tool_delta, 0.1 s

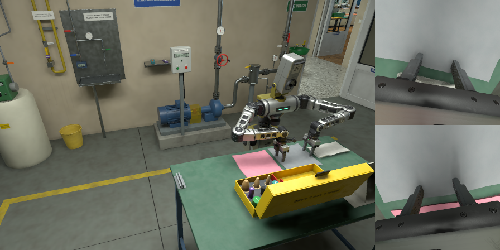R 621 1018 1342, 10 99 3, 27 0 -96, 59. L 834 1018 1399, -10 99 -3, -27 0 96, 59. Base. Camera 1037, -1 49 87, 100 2 0

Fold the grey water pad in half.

R501499501 L501501502 B500500500
